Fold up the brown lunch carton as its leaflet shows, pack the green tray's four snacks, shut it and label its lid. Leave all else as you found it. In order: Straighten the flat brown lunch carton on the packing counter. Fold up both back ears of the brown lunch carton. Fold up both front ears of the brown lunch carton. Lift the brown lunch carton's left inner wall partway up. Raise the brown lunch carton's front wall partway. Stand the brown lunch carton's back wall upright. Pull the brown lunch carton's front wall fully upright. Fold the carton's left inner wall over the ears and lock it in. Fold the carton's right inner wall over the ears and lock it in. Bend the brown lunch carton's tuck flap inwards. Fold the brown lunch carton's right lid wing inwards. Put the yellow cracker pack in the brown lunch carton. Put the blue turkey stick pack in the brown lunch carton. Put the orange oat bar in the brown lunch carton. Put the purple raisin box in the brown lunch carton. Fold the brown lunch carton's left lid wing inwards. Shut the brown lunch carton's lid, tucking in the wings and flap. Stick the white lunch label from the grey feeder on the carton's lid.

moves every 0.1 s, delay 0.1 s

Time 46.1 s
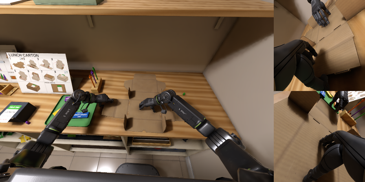C550 R520655337498600501403497523081t513489603i518589604m504588605r490590602l476588586e587609274 L452649345525596515408528471032t512492591i513431591m505463562r492467555l482467550e407611263 E503550

Rm499503502 L514477499499500486500t502495498
L519478499499500490500
Rm499504501 L522479499499500492500
L526483499500501493500
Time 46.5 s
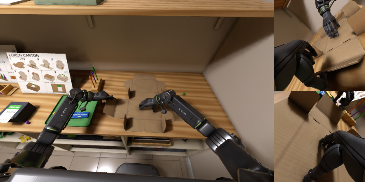C550 R520655337497600501403497523081t513490603i518589604m504589606r490590602l476588586e587609274 L457641345538592514413540471027t513487590i513431591m505463562r492467555l482467550e408612263 E503550

L528487498503505495500t502500499
L529492497504508499500t501501500
L528498496505510504500t501502500
L522502496504508506500t500503500
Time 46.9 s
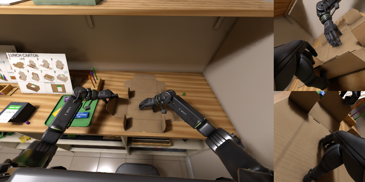C550 R520655337497600501403497523081t513490604i518589604m504590606r490590602l476588586e587609274 L466638344541590514412543479028t514488590i513431591m505463562r492467555l482467550e410613265 E503550

L513503498503505505500r500499501
Rm498503500
Lt501501499
Rt500499500
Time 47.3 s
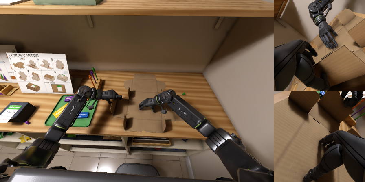C550 R520655337498600501403497523081t513490603i518589604m504590605r490590602l476588586e587609274 L469638344537592515409539485030t513490591i513431591m505463562r492466556l482467550e411613266 E503550

L500500500
L500501499500500502500t500499500i501505500
L500504499500501508500t499500500
L500506499501503513500
L500507499501503515500i500505500
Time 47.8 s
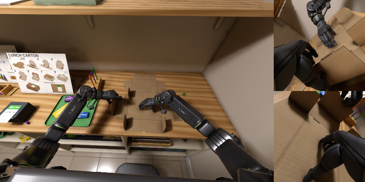C550 R520655337498600501403497523081t513490603i518589604m504589605r490590602l476588586e587609274 L469640343530594515406532486028t512490591i514436591m505463562r492466556l482467550e410612267 E503550

L500506500501503516500t501500500i500505500e494490511
L501506499501503516500i500505500e493488512
L500507499502503516500i501505500
L500508499502503516500i500505500
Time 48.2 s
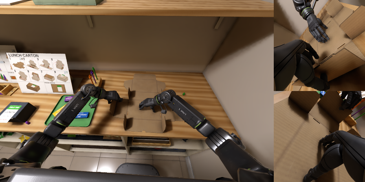C550 R520655337498600501403497523081t513490603i518589604m504590605r490590602l476588586e587609274 L469642343512598516401513490026t513491591i514441591m505463562r492466556l482467550e408608271 E503550

L500508499501504516500i500505500e496489513
Rt501499500m498504501 L501507499501504516500i500505500e494485516
L501507499501503516500i501505500e493483517
L501507499501503515500i501505500e496484517
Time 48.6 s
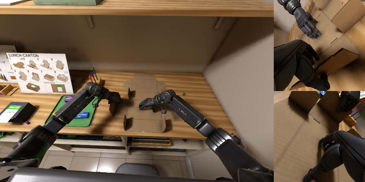C550 R520655337498600501403497523081t513490603i518589604m504590605r490590602l476588586e586609274 L468645343493598517400494495023t513491591i515447592m505463562r492466556l482467550e407604276 E503550

L500506499501503513500i501505500e498487513
Li500505500e499492508
Rt500499500 Li500505500
Li500505500
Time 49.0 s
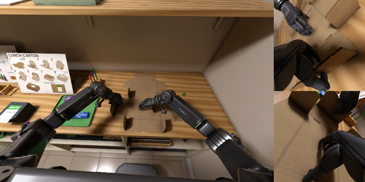C550 R520655337497600501403497523081t513489603i518589604m504590605r490590602l476588586e586609274 L468646343482597518402483497020t513490591i515453592m505463562r492466556l482467550e406600280 E503550

Li501505500
Lt500497500i500501499r500500499
L501495500500500501500t500492499i501505496m500500499r500500498l501500498
Rm497504500 L504486500500500503500t501486497i502509492m500500497r500500497e498490509
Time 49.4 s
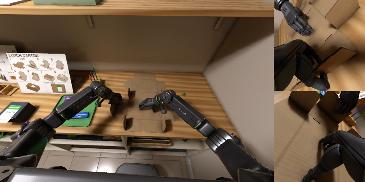C550 R520655337497600501403497523081t513489603i518589604m504590605r490590602l476588586e586609274 L468646343482597518402482497015t513488591i516456591m505463562r492466555l482467550e406600280 E503550

Rt499500500 L509477500501500504500t502483496i503512491e497483515
L513473500501500505500i502508494m500500497r500500498l500500498e499479519
L517473499500500505500t502485495i502510496m500500497r500500498l500500498e502480521
L520475499500500504500t502485494r500500498e506481522
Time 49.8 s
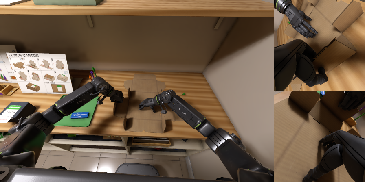C550 R520655337498600501403497523081t512489603i518589604m503590605r490590602l476588586e587609274 L471637342477595519403477497000t514476590i518464586m505463558r492466553l482467548e405594286 E503550

R500507499 L522478499500499504500i502510495m500500497r500500498l501500498e510482523
L525480499500500504500t502485491i502510492r500500498e512482523
L527483499500500504500m500500498l500500498e515482523
Rm499503501 L529487499500500504500m500500498r500500498e518483523
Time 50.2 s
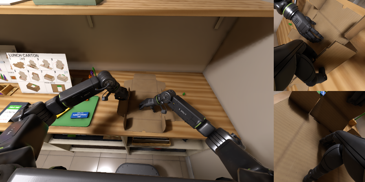C550 R520655337498600501403498523081t512489603i518589604m503591605r490590602l476588586e587609274 L479630342471594519404471497000t513476592i517465588m505463555r492465551l483467546e409587294 E503550

L531490499500500504500e522484523
Rt500501500 L531494499500500504500i503511491m500499498r500500498l500499498e524484523
Rm499502501 L526497499500500504500e521487518
L515498500
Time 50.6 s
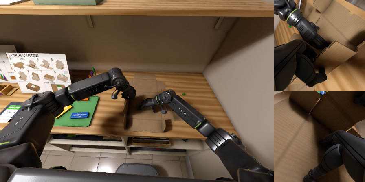C550 R520655337498600501403497523081t512490603i518589604m503591605r490590602l476588586e586609274 L490627341466592519406466497000t513476592i517465588m505463553r492465551l482466544e417582301 E503550

Rt501500500m499501501
Rm499500501 L501499500i503511490r500500498l500499499
hold
Rm500499501 L500499500
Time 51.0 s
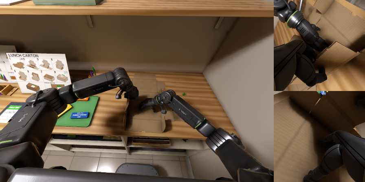C550 R520655337498600501403497523081t513489603i518589604m503591605r490590602l476588586e587609273 L491627341465592519406465497000t513476592i517465588m505462553r492464550l482465543e418581302 E503550

hold
Rt500501500 L494498500501499497500t501492496i501506495r500500499
Rt500502500m500499501 L485497501500499493500t499500500i500501500r500500501e480495492
L476497501500500490500t500501500i500499501r500500501e470495485
Rt501503501m500498502 L471497502499500488500t501502499r500501500e467495481
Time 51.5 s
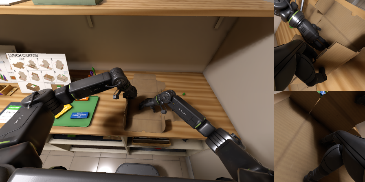C550 R519655337498600501403497523081t513490603i518589604m503592605r490590602l476588586e586609273 L487627341471594519404471497001t513477593i517464589m505462553r492464550l482465542e412580300 E503550

Rt501503501m500497502 L470497502499500487500t501502499i500498501r500500499
Rt501504501 L470496502499500486500t500503499i499497501
Rt501504501m500497502 L469494501499500484500t500507498i499488501m500501504r500500502l500502502
Rt501504501m500496502 L469492501499500482500t499509499i498480502m500501506r500502503l500502504
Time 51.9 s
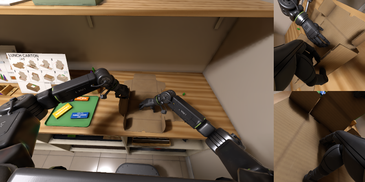C550 R520655337498600501403498523081t513491603i518589604m503591605r490590602l476588586e586609273 L477626342488598518401488497007t514481592i517460590m505463553r492464550l482465543e401580291 E503550

Rt501504501 L470489501499500480500t499512500i497476501m500501504r500501503
Rt501505501 L473484501498500478500t499512505i497479501m500500505l501500505
Rt500503501 L476480501498500477500t500507503m500500504r500500502
Rt500502500m501495502 L479478501499500477500t500502501i499493500m500500504
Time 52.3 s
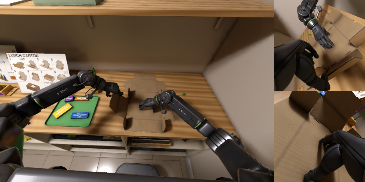C550 R520655337498600501403498523081t513492603i518589604m503591605r490590602l476588586e587609274 L469620342513598516401514497033t513494595i513434591m505464560r492465553l482467548e392579281 E503550

L483482501499500481500t500498497
Lt499496496r500500501l500500501
L497496500499500495500t500496497r500501501
hold
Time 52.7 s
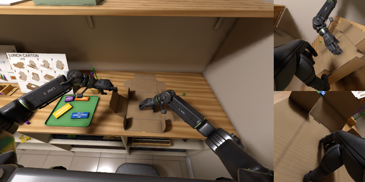C550 R520655337498600501403498523081t513492603i518589604m503590605r490590602l476588586e587609274 L465616342530594516405531497031t512491591i513431591m505464562r492466555l482467550e389579276 E503550

hold
Rm501495501
hold
hold
Rm501495502 L501501499
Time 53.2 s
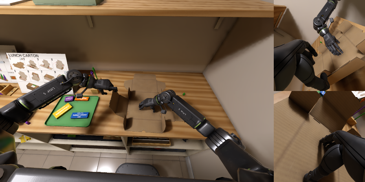C550 R520655337498600501403498524081t513492603i518589604m503590604r490590602l476588586e587609274 L465616342530594516405531497030t513490591i513431591m505464562r492466555l482467550e389579276 E503550

L502501499
hold
Rm501494503
hold
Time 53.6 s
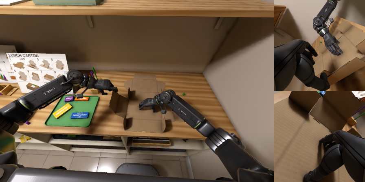C550 R520655337498600501403498524081t513492603i518589604m503590605r490590602l476588586e586609274 L465616342530594515405531497030t513490591i513431591m505464562r492466555l482467550e389579276 E503550

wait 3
Rt499502500 Lt501502504i500497505m500500505r500500501
Lt502507510i501490511m499497519r500501513l501502506
Lt501514512i503484512m498478537r498492534l500499524
Rt499502501 Lt499518509i504484508m498457538r497462545l497478539
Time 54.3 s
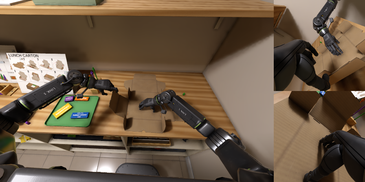C550 R520655337498600501403498524081t513493603i518589604m503590605r490590602l476588586e587609274 L465616342530594516405531497043t514496600i514421602m504461581r492468569l483469557e389579276 E503550

Lt500514503i504492503m499450524r496449534l493449532
Lt499507500i502497500m500469507r498453515l494450514
Rt500501500m502494502 Li501499500m500483500r501474501
Lt499501500r501488498l500488495
